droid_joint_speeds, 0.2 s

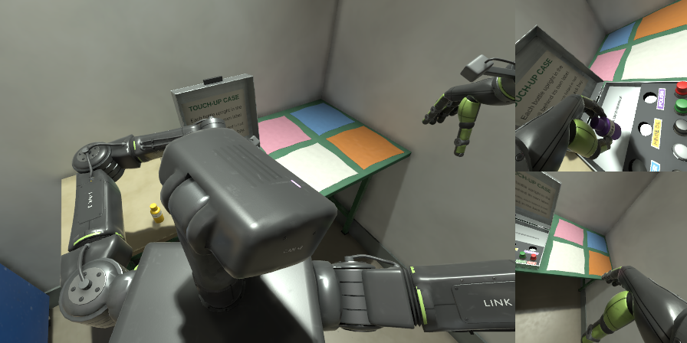R joints 24 117 20 92 116 -94 10, 315 -451 1197, 0 0 -100, 100 0 0, 96, tips 15 -12 123, 21 106 124, 4 106 125, -13 107 122, -28 104 102. L joints 99 27 -84 105 66 -83 67, 502 24 947, 0 0 -100, -98 21 0, 28, tips 16 -27 124, 24 -71 125, 6 -68 125, -10 -43 56, -22 -42 51. Torso joints 293. Base. Camera -129 -58 1497, 73 1 -68, 1 -100 -1

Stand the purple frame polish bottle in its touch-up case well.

[0.00, 0.00, 0.00, 0.00, 0.00, 0.00, 0.00, 0.00, 0.000, 0.000, 0.000, 0.000, 0.000, 0.000, 0.000, 0.000, 0.000, 0.000, 0.000, 0.000, 0.000, 0.000, 0.000, -0.03, -0.58, 0.02, -0.54, -0.02, 0.05, -0.12, 0.86, 0.000, 0.000, 0.000, 0.000, 0.000, 0.000, 0.000, 0.000, 0.000, 0.000, 0.000, 0.000, 0.000, 0.000, 0.000, 0.000, 0.000, 0.000, 0.00]
